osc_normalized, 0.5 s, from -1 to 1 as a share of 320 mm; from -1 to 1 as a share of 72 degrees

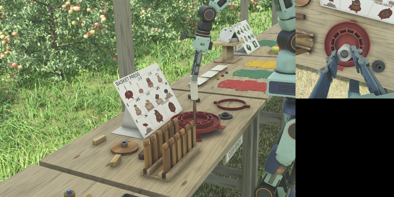R 400 279 1075, 19 10 -98, 50 -87 0, 33. Base. Camera -280 1793 1509, 50 -81 -31, -86 -51 -6

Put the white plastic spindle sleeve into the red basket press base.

[-0.001, 0.000, -0.298, 0.000, 0.000, 0.000, 1.00, 0.000, 0.000, 0.000]
